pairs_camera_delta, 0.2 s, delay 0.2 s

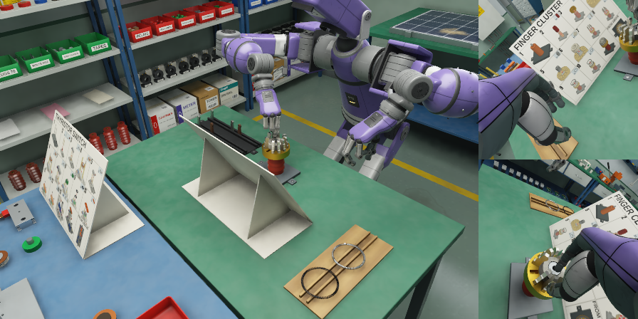R 114 -95 1221, 7 82 57, 16 55 -82, 12, tips 15 28 125, 15 66 126, 7 44 70, -10 41 62. L 324 -5 987, 7 81 58, 96 -20 17, 33, tips 15 -22 124, 24 -71 125, 6 -71 125, -10 -40 66. Base. Camera 794, -7 -81 -58

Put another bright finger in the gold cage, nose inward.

R: position x=-21 y=-70 z=-14 rotation rx=-0.5 ry=-4.2 rz=-2.9 grip=+1 thumb thumb_x=+0 thumb_y=+0 thumb_z=+0 index index_x=+0 index_y=+0 index_z=-1 middle middle_x=+0 middle_y=+1 middle_z=+3 ring ring_x=+0 ring_y=-1 ring_z=+4 | L: position x=+0 y=+0 z=+0 grip=+1 thumb thumb_x=+0 thumb_y=+0 thumb_z=+0 index index_x=+0 index_y=+0 index_z=+0 middle middle_x=+0 middle_y=+0 middle_z=+0 ring ring_x=+0 ring_y=+0 ring_z=+0 | base forward=+0 left=+0 turn_left=+0.0
